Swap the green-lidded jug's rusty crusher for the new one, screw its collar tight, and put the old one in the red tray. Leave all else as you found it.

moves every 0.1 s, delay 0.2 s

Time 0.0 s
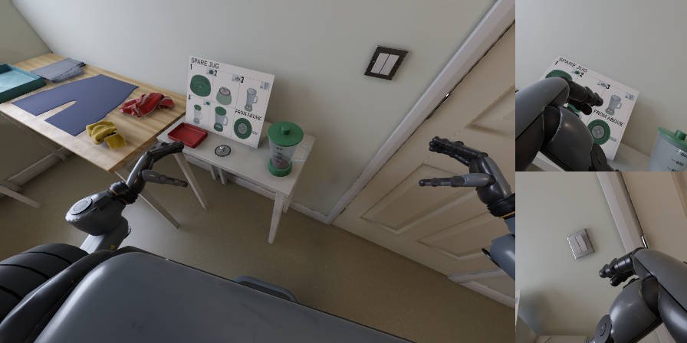C553 R612586324425533557544461581096t517487622i529606624m506607625r482607621e618572192 L445598330589530533522536409096t517513622i529394624m506393625r482393621e408595206

hold
B505500500
B518500500
B533500500
B544500500
B546500500
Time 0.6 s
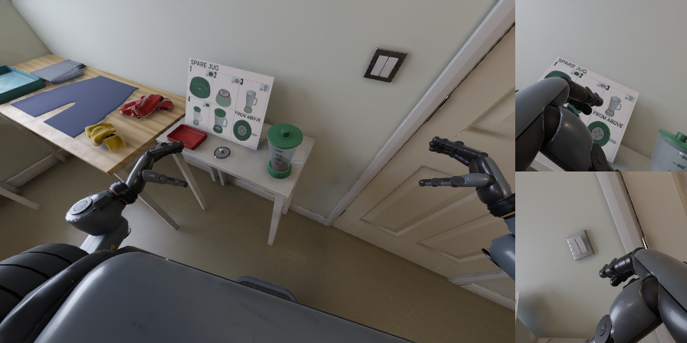C552 R612586325425533557544460581096t517487622i529606624m506607625r482607621e618572193 L445598331589530534522536409096t517513622i529394624m506393625r482393621e408595206

B538500500
B523500500
hold
hold
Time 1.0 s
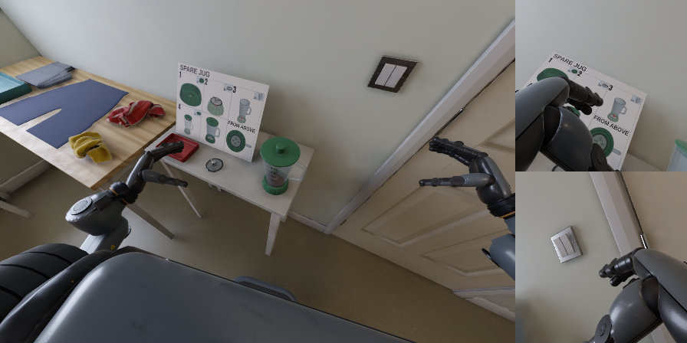C553 R611587324425534556544461581096t517487622i529606623m506607625r482607621e617572189 L445598329589530533522535409096t517513622i529394623m506393625r482393621e407594203

hold
hold
hold
hold
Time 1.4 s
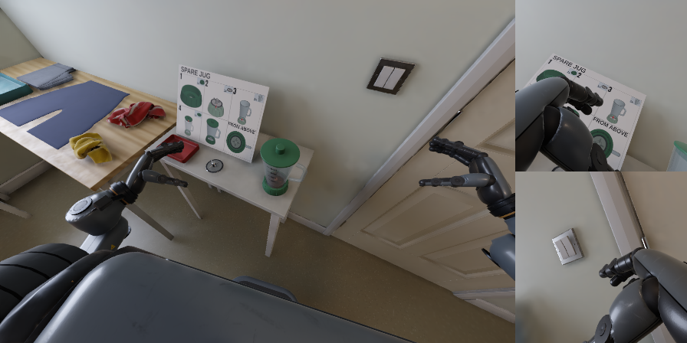C552 R612586324425533557544461581096t517487622i529606623m506607625r482607621e618572193 L445598330589530533522536409096t517513622i529394623m506393625r482393621e408595207

Lm500512501r501507501
Lm500543489r503532498
Li500501500m500558465r505561475
Lm500543456r504556450
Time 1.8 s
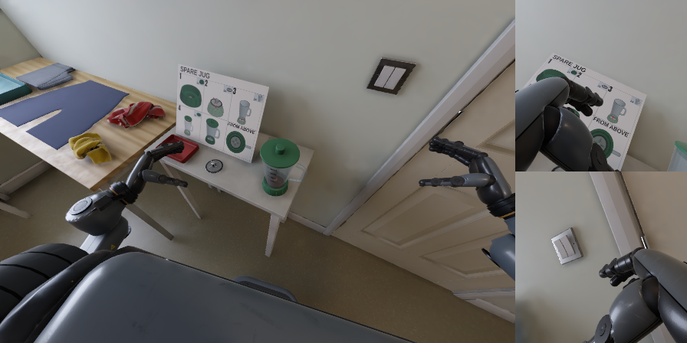C553 R612586324425533557544461581096t517487622i529606623m506607625r482607621e618572193 L445598330589530533522536409096t517513622i529394623m506401625r482398622e408595206

Lm500519467r502531454
hold
Lm500502493r500501492
Lm500501495r500499495
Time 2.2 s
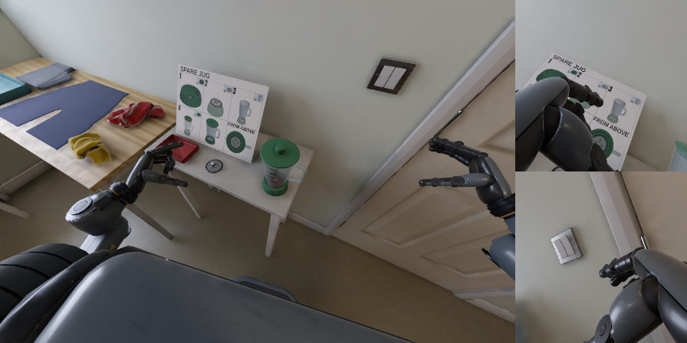C553 R612586324425533557544461581096t517487622i529606623m506607625r482607621e618572192 L445598330589530533522536409071t517513622i529395624m506455581r487461574e408595206

Rt500499500i500501500
Rt500494498i501507497m500504498r500502499
Rt500486493i502514492m500512493r499508496
Rt500481488i502520487m500515490r498516490
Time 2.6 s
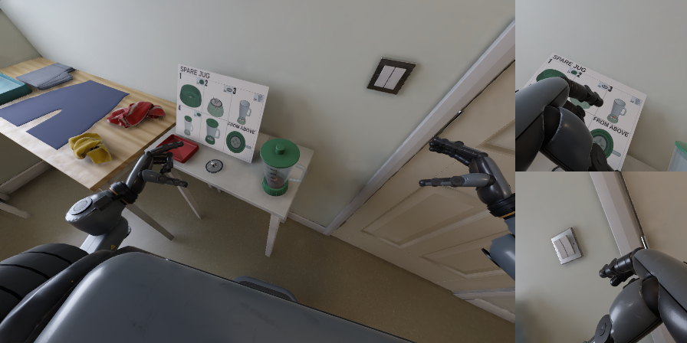C553 R612586324425533557544461581096t517486622i529606623m506607625r482607621e618572192 L445598330589530533522536409071t517513622i529395624m506456575r487460567e408595206

Rt500482487i502518486m500515489r498517488
Rm500510492
Rt500495495i501506493m500509492r499507494
Ri500502497m500506495r499506495
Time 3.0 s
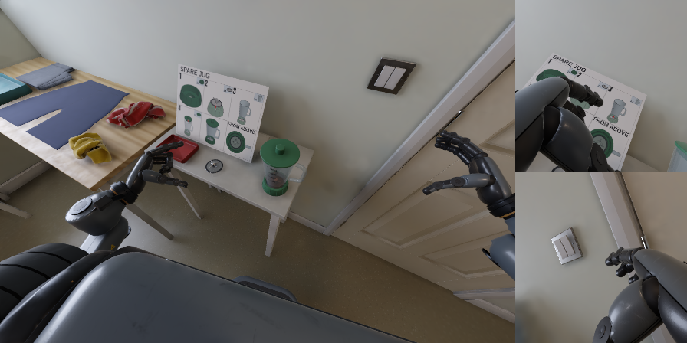C553 R612586324425533557544461581096t517466609i531626611m506624613r480624610e618572192 L445598330589530533522536409071t517513622i529395624m506456575r487460567e408595206

hold
R496501501t500505504i499494506m500494506r501494504 L505498501503501501500t500495501i499510501
R488504502498500501500t500508508i499489509m500489509r501494505 L515494504508504504500t500490502i498515502
R479508503497499503500i500499500m500499500 L530487509515509508500t500489501i499514501
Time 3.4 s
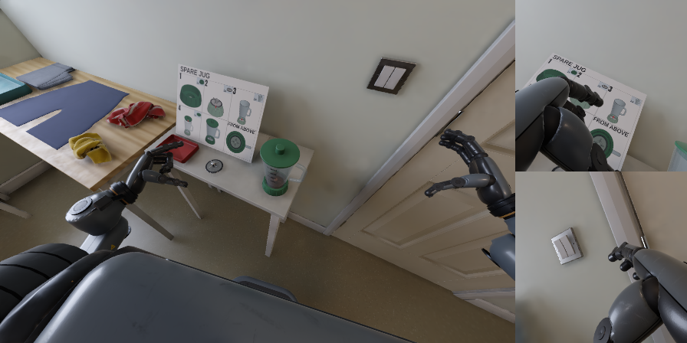C553 R612586324425533557544461581096t517464607i532629606m506631608r480630605e618572192 L445598330589530533522536409070t517513622i529396624m506456575r487460567e408595206

R471511504496499504500t500511507i500494503m500496501r501495504 L546480514523514512500i500506500
R467512506496499504500t500502501i500497503m500497503 L556476516530517515500t500495500i500503500e501532550
R465513506495499504500t500501501i500498503m500497504 L558475515533517516500t500495500e503530557
R465513505495499504500t500499500i500500501m500499501 L555476513534515517500t500494501i500505500m500500499r500500499e504524558
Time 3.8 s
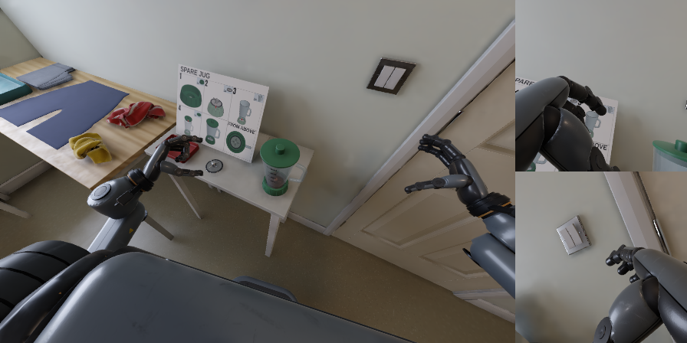C553 R601590326423533554544467583096t517474616i531622612m506624613r480622611e618573193 L461591334590534528501561421051t517501623i527411625m506456575r487460567e408602216

R465513505495499504500t500508504i500495502m500497500 L550479510536513518500t500498500i500500499m500499500
R465512505495499504500t500498499i500498501m500498501 L544482507538511518500t500499500i500499500m500500501
R465512505495499504500t500499500i500497502m500499501 L539485504540509518500m500500501
R465513505496499504500t500505502i500495502m500498501 L535487502541508518500
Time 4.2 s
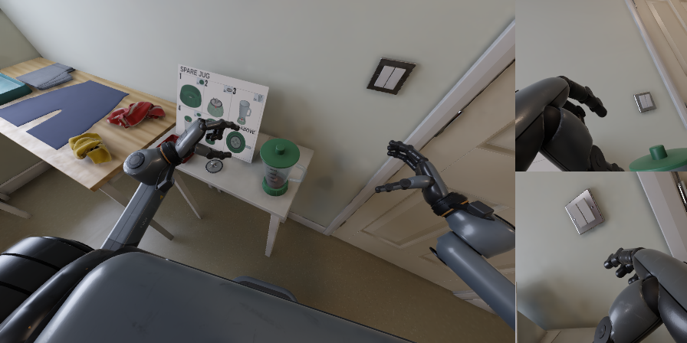C553 R586596328420532551545476586096t517478618i530618615m506620615r481620613e617578194 L484582339586542529468588465045t517496624i527413625m506456575r487460566e410613240

R465513505496499504500t500514506i500491504m500496502 L531489501542507518500e510504538
R465513505495499504500t500500499i500498501m500496503r500496503 L529489500543507516500
R465513505495498504500t500492496i501506498m500502500r500500501 L527490500543507515500
R466513505495498504500i501507497r500501500 L524490500543507514500
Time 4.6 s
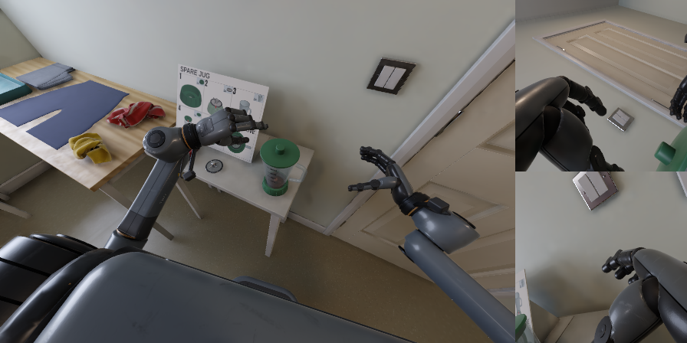C553 R571602330417530548545485588096t517484621i530612619m506617617r481620613e615585198 L498577341579541546444579525046t517496624i527412625m506456575r487460566e413616259

R467512505495499504500 L521491500543507513500
R468511504496499504500 L520491499544507512500e508496525
R471510503496499503500 L519491499544508511500e509496524
R476509503496499503500 L518491499544509510500
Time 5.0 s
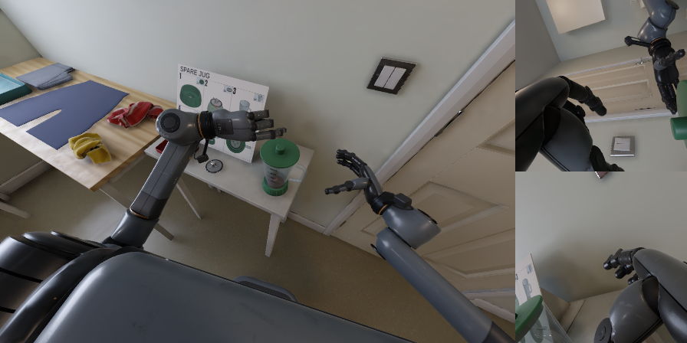C553 R556607332414528544544494590096t517474616i530619616m506620617r481620613e612592203 L508572341578521559438535570046t517496624i527412625m506456575r487460566e416615272

R482507503 L517492499544509509500
R489505502499500501500 L516493499544510509500
R495502500 L515494498544511509500
R499500500 L513494497544512509500
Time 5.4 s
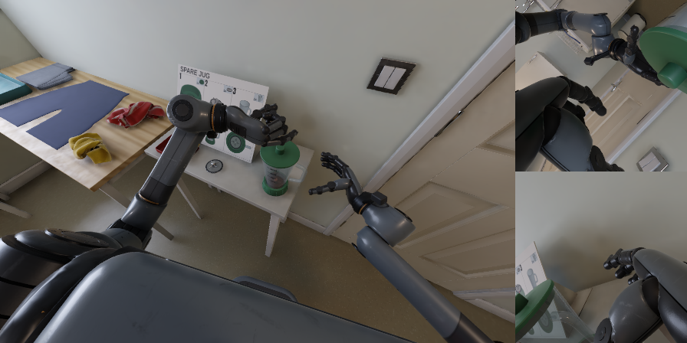C553 R546611333413526542543499590096t517474616i530619616m506620617r481620613e608599207 L517568341584494553447473581046t517496624i527412625m506456575r487460566e419612282

L512494496543512508500e503489520
L512494496543513508500e503489519
L511495497543515508500e502487520
L509497498542516508500e500484520
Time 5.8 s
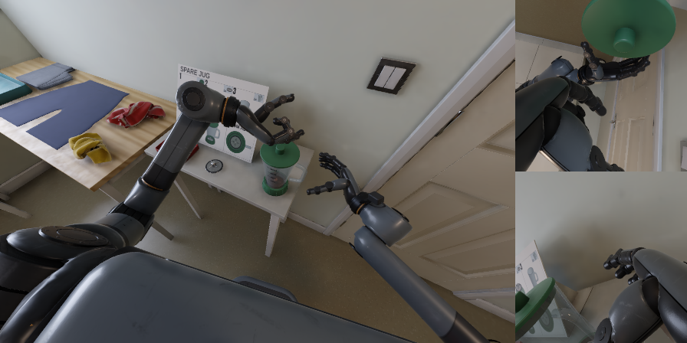C553 R545611333413526542543500590096t517474616i530619616m506620617r481620613e608600208 L523565338594477527466422553046t517496624i527412625m506456575r487460566e420607291

L507498498542517508500e499484519
L506498498542518509500e499482519
L505500498541519510500e499481518
L504501498540520510500e499480517
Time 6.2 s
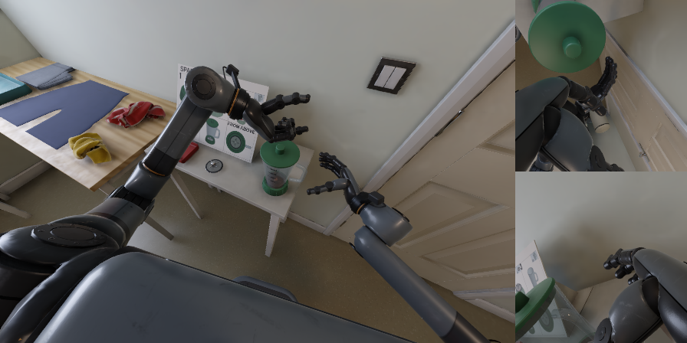C553 R545611333413526542543500590096t517474616i530619616m506620617r481620613e608600208 L527564336598483489483401500046t517496624i527412625m506456575r487460566e420601299

L502502498540521510500e498480516
L500503500539522511500
L499503501538523512500
L497502503537524513500
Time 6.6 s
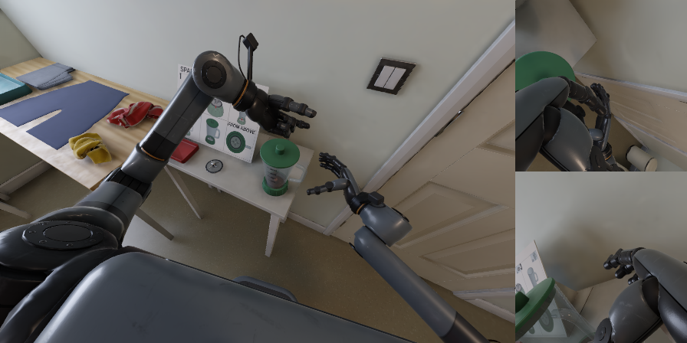C553 R545611333413526542543500590096t517474616i530619616m506620617r481620613e608600208 L528566334590514458488416447046t517496624i527412625m506456575r487460566e420593307

L495502505536524514500
L493502506536525515500e501477513
L492502508535526516500
L490502510533526518500
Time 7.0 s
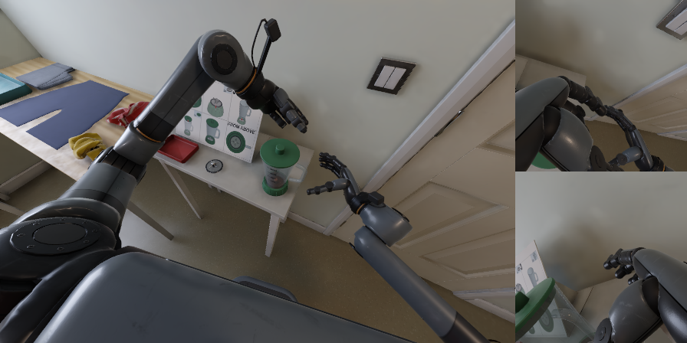C553 R545611333413526542543500590096t517474616i530619616m506620617r481620613e608600208 L525569336565556449475451416046t517496624i527412625m506456575r487460566e419582314

L487502512533526519500
L486503513533526519500
L486504512532526520500
L490508509528523518500
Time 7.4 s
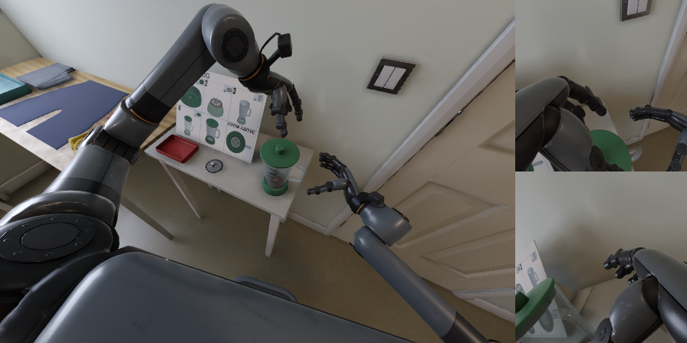C553 R545611333413526542543500590096t517474616i530619616m506620617r481620613e608600208 L519572341527591468449485415046t517496624i527412625m506456575r487460566e418571318

L499515505519516512500
L506519501511509507500e502506500
L509517499505504503500
L508512498
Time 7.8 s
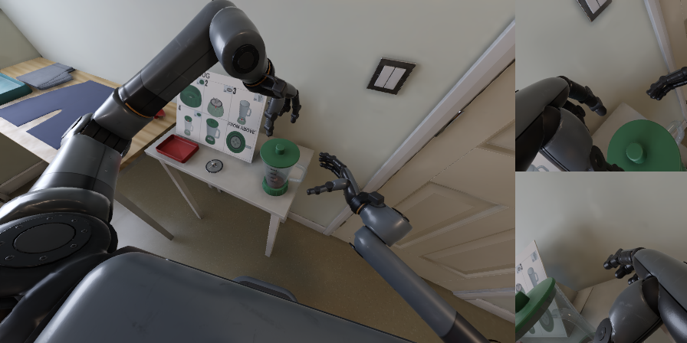C553 R545611333413526542543500590096t517474616i530619616m506620617r481620613e608600208 L515577346501600498427499431046t517496624i527412625m506456575r487460566e417565319

L504506499
hold
hold
hold
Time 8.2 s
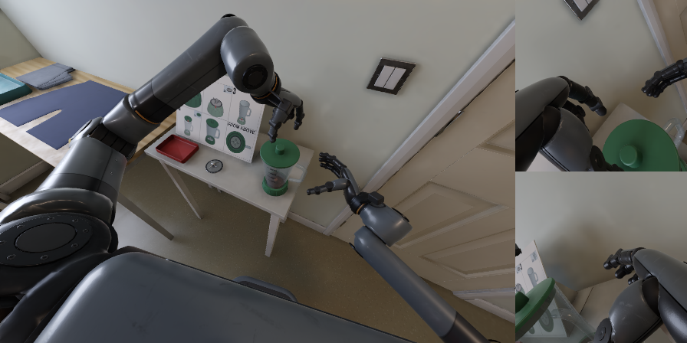C553 R545611333413526542543500590096t517474616i530619616m506620617r481620613e608600208 L518582345500600500426500433046t517496624i527412625m506456575r487460566e418567320

L499508499
L498517497499501500500
L498522496
L498523497499501501500
L498522497
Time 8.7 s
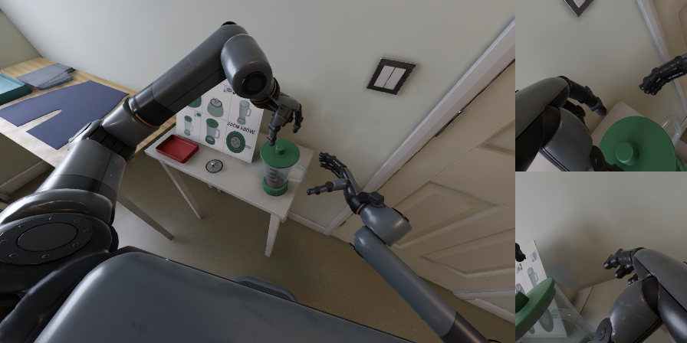C553 R545611333413526542543500590096t517474616i530619616m506620617r481620613e608600208 L517585344500600500425499433046t517496624i527412625m506456575r487460566e417569319

L498520497499501500500
L499516498
L500512499499498500500
L500507500500488500500e504504501
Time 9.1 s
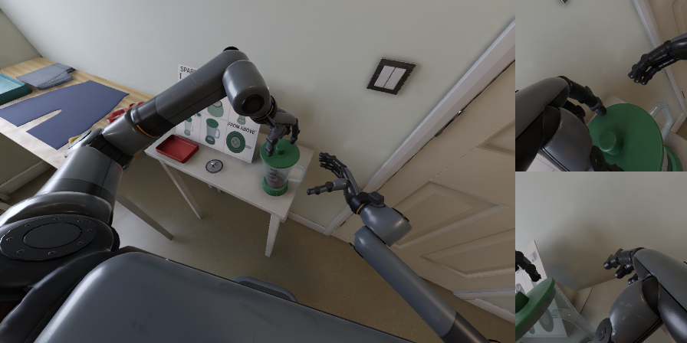C553 R545611333413526542543500590096t517474616i530619616m506620617r481620613e608600208 L517595343499600498425498434046t517496624i527412625m506456575r487460566e415572316

L500505500500475501500e511501506
L500505501499459501500e523500512
L500505501499447501500e534493518
L500505500499442502500e541471525
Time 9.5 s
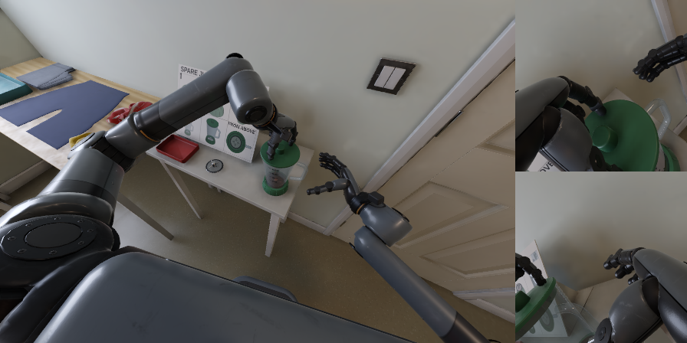C553 R546611334413526542543500590096t517474616i530619616m506620617r481620613e608600208 L517596343500600498437498422045t516496624i527412625m506456575r487460566e416573317

L500506500499442502500e545454525
L500506500499443502500e545443521
Re501500500 L500506500498444502500e548433513
L498506501498443502500e548434504
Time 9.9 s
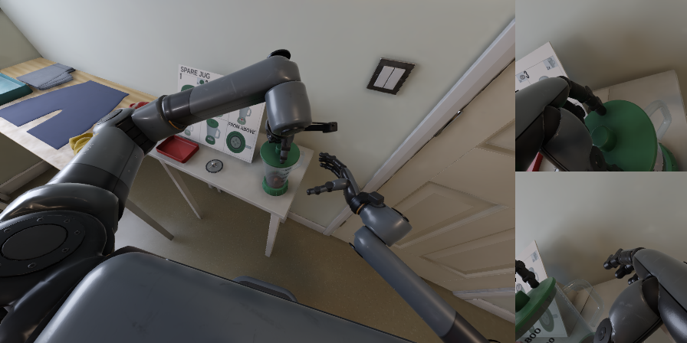C553 R545611334413526542543500590096t517474616i530619616m506620617r481620613e608600208 L517597343500600498513498401046t517496624i527411625m506456575r487460566e432562326

L498506501498441502500e545450498
L498506501498441502500e539469495
L498506500498441501500i500502500e532480494
L498506499498442501500t499500500e523491495
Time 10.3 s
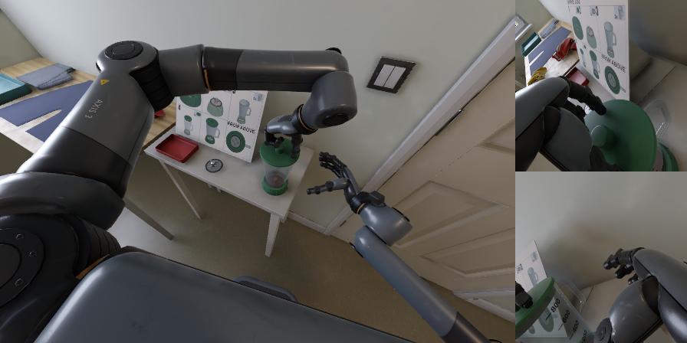C553 R545611334413526542543500590096t517474616i530619616m506620617r481620613e607600208 L516596343499600498583500445046t518496624i527410625m506456575r487460566e451536329

L499506499498442501500e518493496
L500506499498442501500t498498500i500501501e511488495
L500505500499441500500e499493498
L500505500499442500500t499496500e486506504
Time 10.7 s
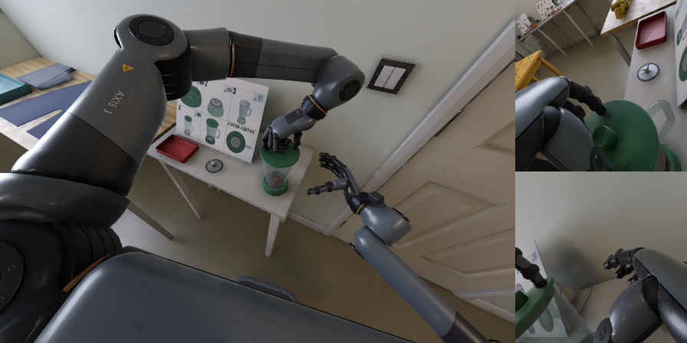C553 R545611333413526542543500590096t517474616i530619616m506620617r481620613e608600208 L516596343498600497596502527048t517498623i527412625m506456575r487460566e462529326

L500506500499442500500t499496500e474513507
L500505500499442500500t500497501m500500499e464509505
L500505500499441500500m500500498r500500499e456508503
L500505500500441500500
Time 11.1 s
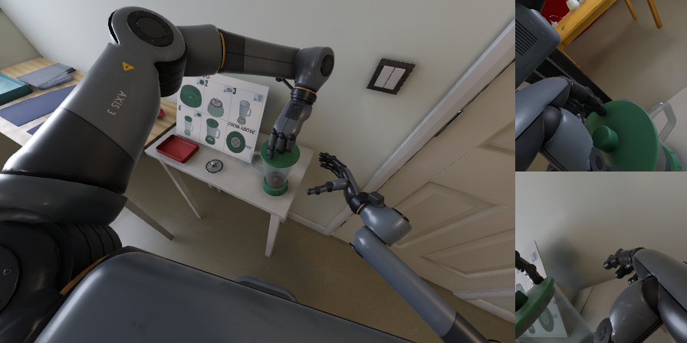C553 R545611333413526542543500590096t517474616i530619616m506620617r481620613e608600208 L516596343499600497542503591047t516498623i527412625m506456575r487460566e458528327

L499505500500441500500
L499505500499442500500
L500505500500443500500
L500505499500450500500e461487482
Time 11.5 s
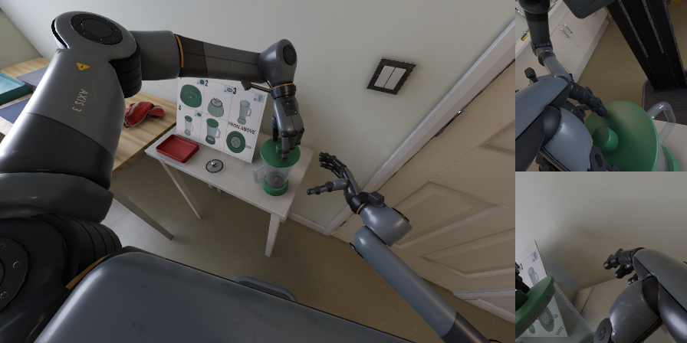C553 R546611333413526542543500590096t517474616i530619616m506620617r481620613e608600208 L517596343499600497458502591047t516498624i527413625m506456574r487460566e438528326

L500505499500460500500e473486484
L500499499500477500500t501499500m500500499
L500493500500493500500
L501490501500509500500r500500499
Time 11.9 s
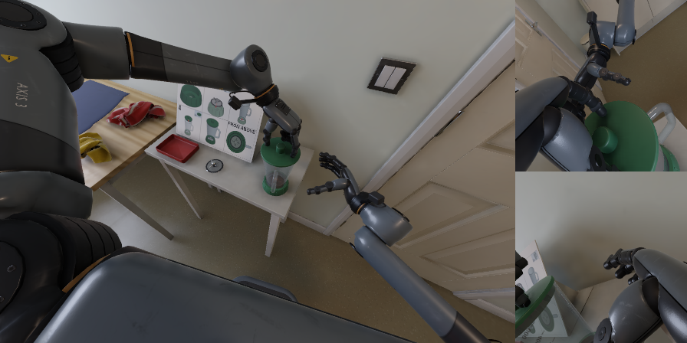C553 R546611334413526542543500590096t517474616i530619616m506620617r481620613e608600208 L517595343499600497408501539046t515497624i527413625m506456574r487460565e422523319

L500492500500522499500
L500497500500536499500
L500499500500546500500
L501500500500551500500
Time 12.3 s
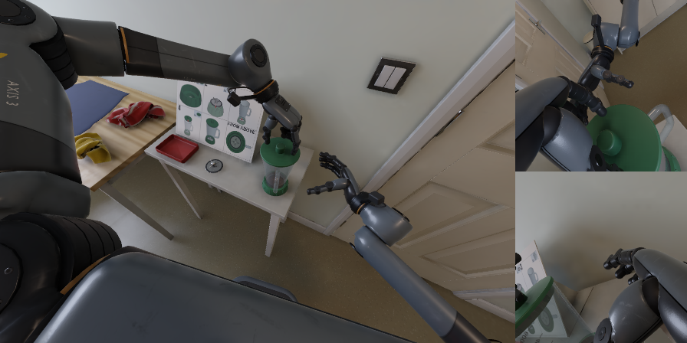C553 R546611333413526542543500590096t517474616i530619616m506620617r481620613e608600208 L517593343500600497412501547045t517496624i527413626m506456573r487460565e422523319

L501500500500552500500
L501500500500552500500e549501508
L500500499500551500500
L500500499500552500500
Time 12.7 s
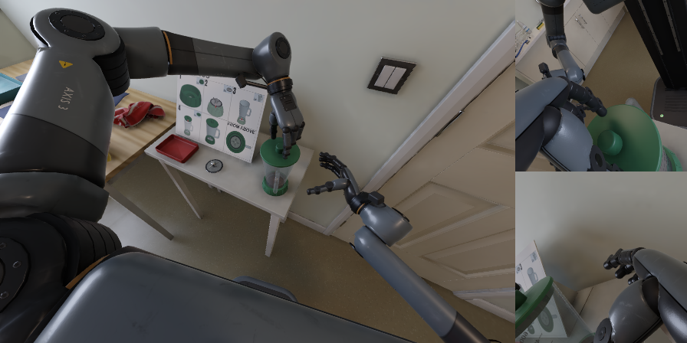C553 R545611333413526542543500590096t517474616i530619616m506620617r481620613e608600208 L516592343500600497465503594045t517496624i527413626m506456573r487460565e438528326

L500500500500552500500
L501500500501552500500e534491495
L501500500501551500500e527482491
L500499499501543501500e522479490
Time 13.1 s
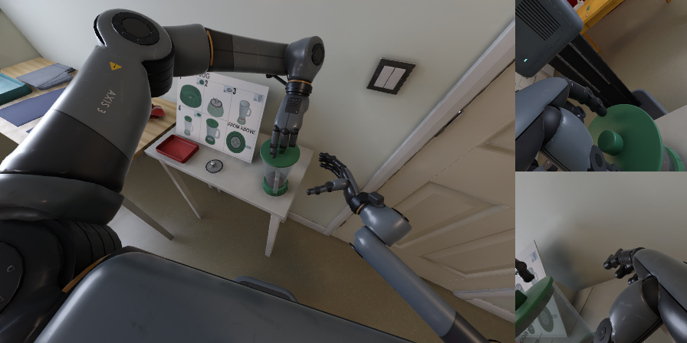C553 R545611333413526542543500590096t517474616i530619616m506620617r481620613e608600208 L516593343500600495540504591045t517496624i527413626m506456573r487460565e456528327

L499499499501533501500e515476488
L499500500501519500500
hold
L500500501500501500500
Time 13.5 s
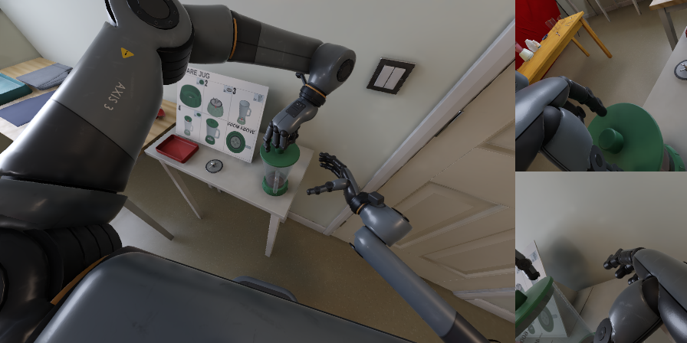C553 R545611333413526542543500590096t517474616i530619616m506620617r481620613e608600208 L516593343499600495587503550045t517496624i527413626m506456573r487460565e465520323

hold
hold
L500500499500512500500
L500500499500526500500
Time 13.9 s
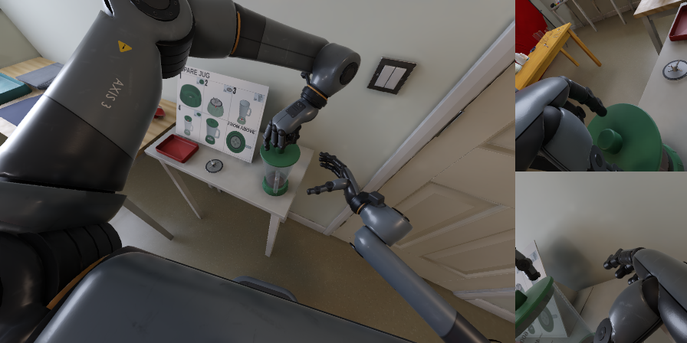C553 R546611333413526542543500590096t517474616i530619616m506620617r481620613e608600208 L516592343499600495590503544045t517496624i527413626m506456573r487460565e466518322

L500500499501539499500e499481492
L499500499501549499500
L499499499500553499500
L499499499500554499500
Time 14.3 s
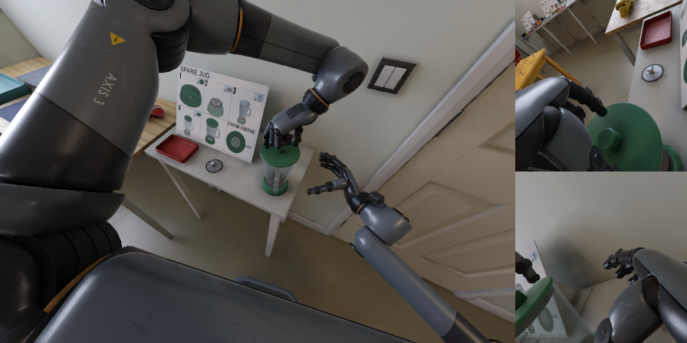C553 R545611333413526542543500590096t517474616i530619616m506620617r481620613e608600208 L516593342499600496599502511045t517496624i527413626m506456573r487460565e466514320

R499500500 L499499500500554499500
L499500500500554500500e468484492
L500499500501554500500
L500499500501554499500
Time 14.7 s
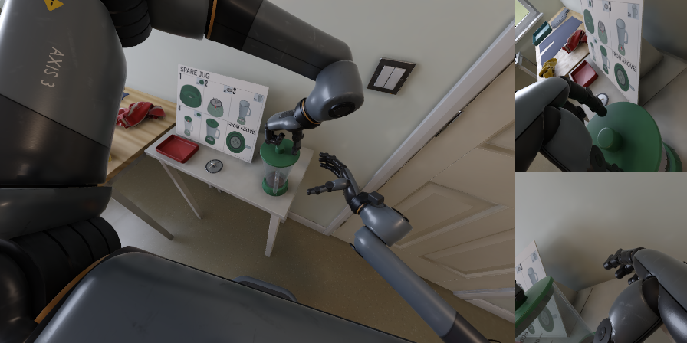C553 R545611333413526542543500590096t517474616i530619616m506620617r481620613e608600208 L515593342498600496577499436045t517496624i527413626m506456573r487460565e457506318

L500499501500553499500
L499501501499553499500e449507493
L499501501499552499500
L500500501499551499500
